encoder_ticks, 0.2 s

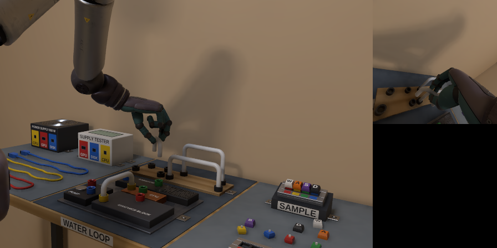R joints -5 50 40 104 69 -67 -48, 587 199 123, 33 -13 -94, 87 -35 35, 8, tips 15 35 124, 23 59 125, 7 59 125, -10 41 59, -22 41 53. Torso joints 690. Camera 20 -558 328, 65 74 -17, 75 -66 4
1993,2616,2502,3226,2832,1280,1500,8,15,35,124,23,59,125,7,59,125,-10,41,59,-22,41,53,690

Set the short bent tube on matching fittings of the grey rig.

1982,2615,2513,3235,2933,1171,1559,0,16,41,122,23,56,124,6,56,124,-10,40,59,-22,41,53,690
